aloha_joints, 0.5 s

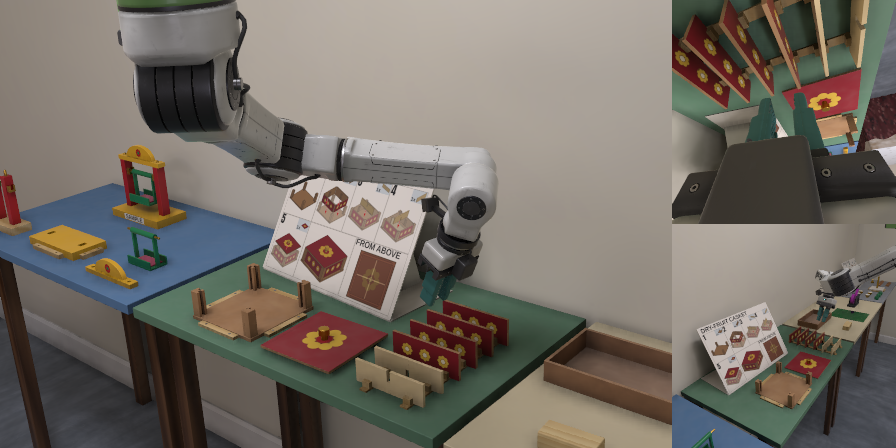R joints -40 62 97 92 -45 -103 41, 775 -9 157, 5 42 -91, -99 10 -1, 22. Torso joints 583. Base. Camera -265 -908 810, 63 69 -35, 72 -69 -6
[-0.698, 1.087, 1.698, 1.612, -0.788, -1.804, 0.723, 0.23, 0.583, 0.000, 0.000, 0.000]

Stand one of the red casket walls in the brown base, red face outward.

[-0.755, 1.037, 1.717, 1.535, -0.753, -1.796, 0.655, 0.23, 0.583, 0.000, 0.000, 0.000]
